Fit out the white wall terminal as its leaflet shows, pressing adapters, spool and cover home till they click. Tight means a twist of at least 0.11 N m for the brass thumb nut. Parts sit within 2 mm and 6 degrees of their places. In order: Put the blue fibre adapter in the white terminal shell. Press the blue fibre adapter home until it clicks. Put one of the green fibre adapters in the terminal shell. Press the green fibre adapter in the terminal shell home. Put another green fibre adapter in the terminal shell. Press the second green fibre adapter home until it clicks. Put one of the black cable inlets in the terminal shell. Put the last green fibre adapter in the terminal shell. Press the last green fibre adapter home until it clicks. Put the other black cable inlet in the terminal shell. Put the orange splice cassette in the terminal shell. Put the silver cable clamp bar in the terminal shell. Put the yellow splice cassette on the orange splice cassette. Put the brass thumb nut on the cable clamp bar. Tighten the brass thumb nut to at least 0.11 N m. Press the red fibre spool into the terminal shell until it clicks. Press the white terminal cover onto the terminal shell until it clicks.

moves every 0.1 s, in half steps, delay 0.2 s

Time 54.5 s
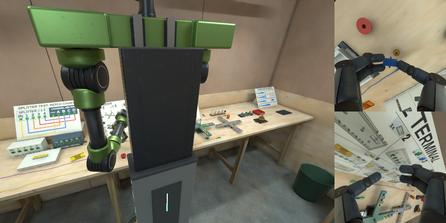C525 R518629578520577561548438562035t500473629i512526630m488526630e524603473 L416662462498600497409499542022t500521629i512481630m488483630e426621371

R452468503495540526500 L632498496501548496500
R452468501496542526500 L632500496501548496500
R452466501496542526500 L634504497501550496500
R451466501499542525500 L634510495501550496500
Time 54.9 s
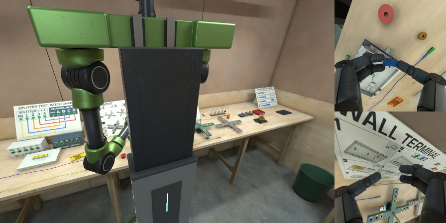C525 R511624578522582553570449550035t500473629i512526630m488526630e522600477 L437662461498600498424499564022t500521629i512481630m488483630e424621370

R452464501500540523500 L633524494503548497500
R454468502500538523500 L627538497503546497500
R461474500499532519500 L604544497503538499500
R472480500501524515500 L576542497503528499500
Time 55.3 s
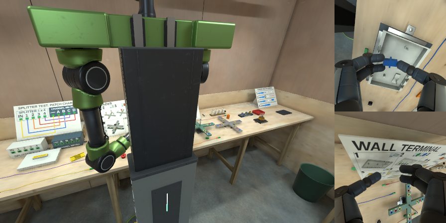C525 R502618579522586546588462529035t500473629i512526630m488526630e519597480 L462664461498600500447499585022t500521629i512481630m488483630e424621376

R483486500 L544528497503516499500
L520516497
hold
hold
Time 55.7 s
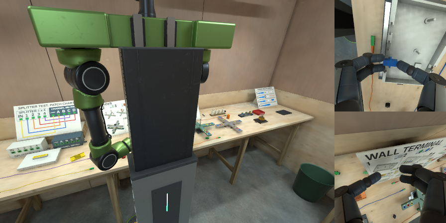C525 R497616579521588543593469518035t500473629i512526630m488526630e518596481 L474670461498600502461498592022t500521629i512481630m488483630e426621378

L501500498501500498500
hold
L501504498t500497500i500503499
L501512496m500501500
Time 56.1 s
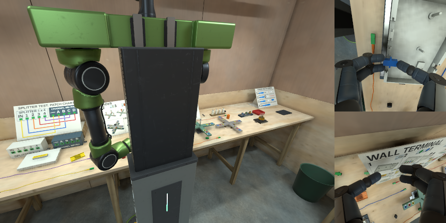C525 R497615579520588543594470517035t500473629i512526630m488526630e518596481 L475671461499600502461498592022t500521629i512481630m488483630e426621378

L502518494498502499500t500497499
L502518494i500504499m500502500
L501514496i500504498
L501510498
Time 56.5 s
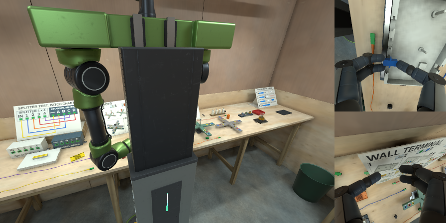C525 R497615579520588543594470517035t500473629i512526630m488526630e518596481 L475673460500600502462498592021t500520629i512481630m488483631e426621378

L501506498
hold
L499502497
hold
hold
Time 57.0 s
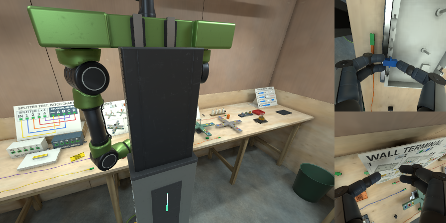C525 R497615579520588543594470517035t500473629i512526630m488526630e518596481 L475675460500600501462499593021t500520629i512481630m488484631e426621378

L500498496
L498496493
hold
L500498496
L501500498
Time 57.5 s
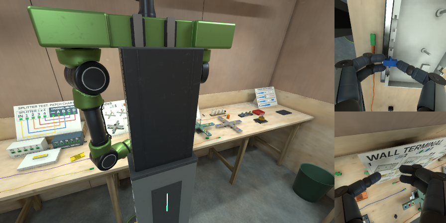C525 R497616579520588543594470517035t500473629i512526630m488526630e518596481 L475675460500600501462499593021t500520629i512481630m488484631e426621378

L501502498
L501504498
L499504497502498501500
L499504497504496501500
L499502497506494502500
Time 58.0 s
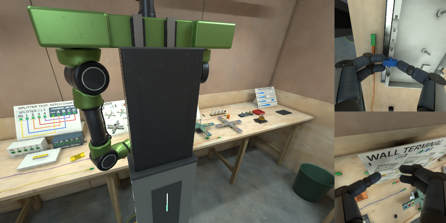C525 R497615579520588543594470517035t500473629i512526630m488526630e518596481 L475675460500600501462499593021t500520629i512481630m488484631e425621377

L499502497500502500500
L499502497494508498500
hold
L499500497498500499500
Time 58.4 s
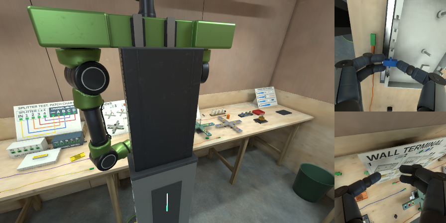C525 R497615579520588543594470517035t500473629i512526630m488526630e518596481 L475675460499600503461497592021t500520629i512481630m488484631e425621377

L499500497502496501500
hold
hold
hold
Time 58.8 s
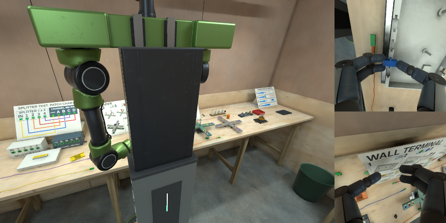C525 R497615579520588543594470517035t500473629i512526630m488526630e518596481 L475675460500600501462499593021t500520629i512481630m488484631e426621378

Lt500496499m500502499
L497502497t500494498i500506499m500504498
L497504497t500494497i500506498
L495508496t500494497
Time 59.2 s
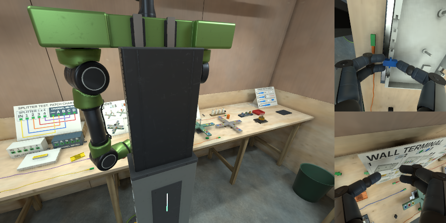C525 R497615579520588543594470517035t500473629i512526630m488526630e518596481 L475675460499600501462498592020t500520629i512481630m488485630e425621377

L496510494i500507498
L496512494
L498514495
L498514495
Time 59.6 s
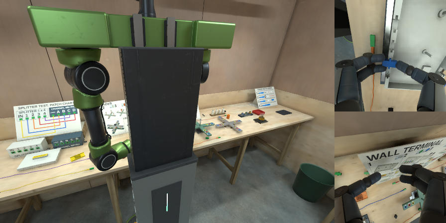C525 R497615579520588543594470517035t500473629i512526630m488526630e518596481 L475676460500600502462498592018t500519628i512481630m488486629e425621377

L498514495
hold
hold
hold
L499504497
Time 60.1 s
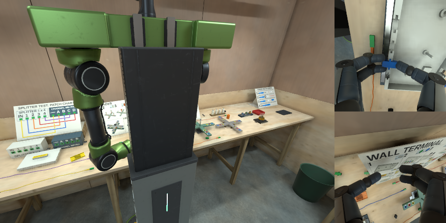C525 R497615579520588543594470517035t500473629i512526630m488526630e518596481 L475677460500600502462498592017t500519627i512482630m488487628e425621377

L501498498
L500496500
hold
Lt500495499i500508496m500501500
hold
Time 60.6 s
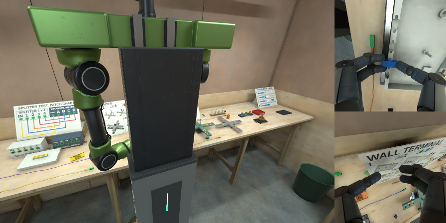C525 R497615579520588543594470517035t500473629i512526630m488526630e518596481 L475676460499600501462499592018t500519627i512481631m488486629e425621377

hold
Lt500498499i500504499m500501500
Lt500500499i500500501m500501500
Lt500501499i500499500m500498500
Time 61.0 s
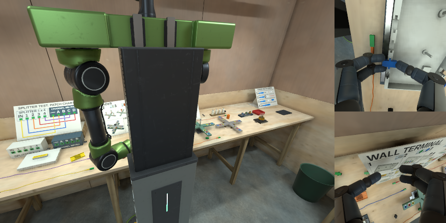C525 R497615579520588543594470517035t500473629i512526630m488526630e518596481 L475676460499600501462498592018t500519628i512482630m488486629e425621377

Lt500503500i500497500m500497500
Lt500504500i500496500m500495500
Lt500507501i500494500m500489501
L499500497t500505501i500494499m500487501
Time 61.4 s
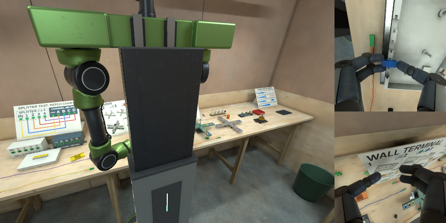C525 R497615579520588543594470517035t500473629i512526630m488526630e518596481 L475676460499600501462499592024t500522628i512478631m488484629e425621377

Li500496499m500491500
Lt500502501i500499500m500497500
Lt500501501
hold
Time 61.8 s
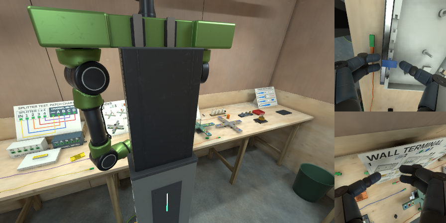C525 R497615579520588543594470517035t500473629i512526630m488526630e518596481 L475676460499600501462498592037t500527629i512473630m488473630e425621377

hold
L499494497
L499486497
L501478498
L501474498
L501476498
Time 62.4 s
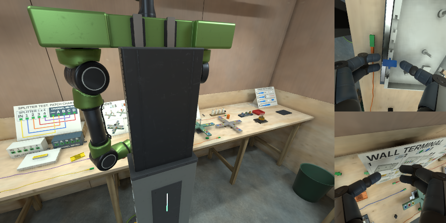C525 R497615579520588543594470517035t500473629i512526630m488526630e518596481 L475675460499600501462499592037t500527629i512473631m488473630e425621377

hold
hold
hold
hold
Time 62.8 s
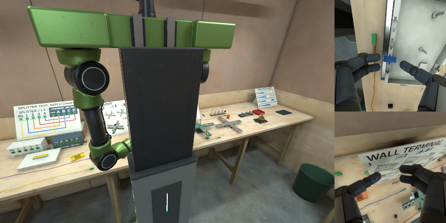C525 R497615579520588543594470517035t500473629i512526630m488526630e518596481 L475672460499600501462498592037t500527629i512473631m488473630e425621377

L501498498502506501500
L501498496502510501500
L500506496
L500514496
L499518497
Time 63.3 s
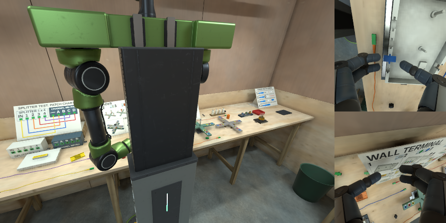C525 R497615579520588543594470517035t500473629i512526630m488526630e518596481 L475672460499600502464498593037t500527629i512473631m488473630e425621377

L501516498
L499512497
hold
hold
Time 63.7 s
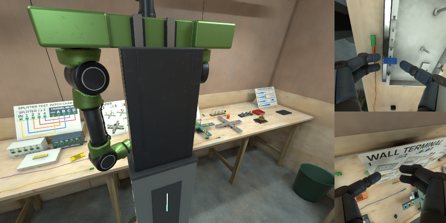C525 R497615579520588543594470517035t500473629i512526630m488526630e518596481 L475674460499600502466498594037t500527629i512473631m488473630e425621377

Lt500496500i500504500m500504500
Lt500495500i500505500
Lt500495500i500505500m500504500
Lt500495500i500505500m500504500
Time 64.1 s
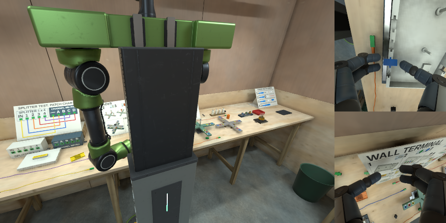C525 R497615579520588543594470517035t500473629i512526630m488526630e518596481 L475675460499600502466498594036t500527629i512474631m488474630e425621377

Lt500495500i500505500m500504501
Lt500495500i500505500m500504501
Lt500501500i500505500m500505500
Li500505500m500500499
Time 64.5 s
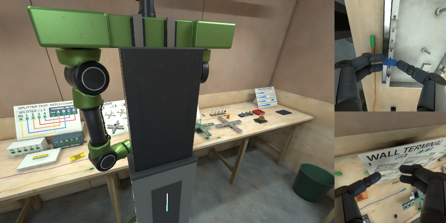C525 R497615579520588543594470517035t500473629i512526630m488526630e518596481 L475675460499600502466498594023t500520630i512481631m488479631e425621377

L501500498i500505500
Li500505500m500499500
Li500505500
Li500505500
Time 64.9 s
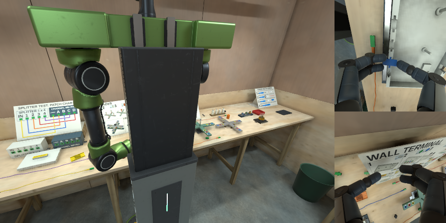C525 R497615579520588543594470517035t500473629i512526630m488526630e518596481 L475675460499600502466498594022t500521630i512485631m488480630e425621377

Li500505500
Li500505500
Lt500499499i500501499m500501499
Lt500497499i500501499m500502499
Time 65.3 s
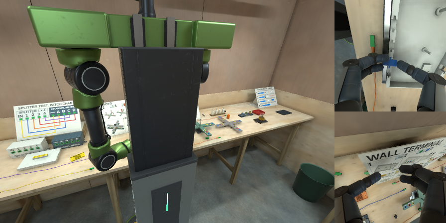C525 R497615579520588543594470517035t500473629i512526630m488526630e518596481 L475675460499600502466498594020t500522630i512491631m488480631e425621377

hold
L498496499
L499492497i500502499
L499488497
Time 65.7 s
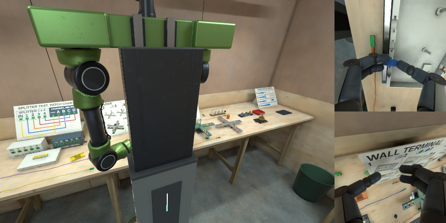C525 R497615579520588543594470517035t500473629i512526630m488526630e518596481 L475675460499600502466498594018t500521629i512490631m488481630e425621377

L499484497
L501480498
L501480498
L501484498
